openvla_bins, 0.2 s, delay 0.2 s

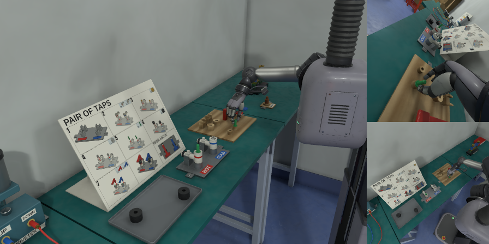R 222 -8 1357, 2 90 44, -74 31 -59, 10, tips 12 23 105, 13 55 106, 5 37 62, -8 34 55. Base. Camera 639, -3 -90 -43

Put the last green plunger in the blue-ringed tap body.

128 128 128 128 128 128 2 128 130 128 128 124 128 128 128 128 128 128 128 128 128 128
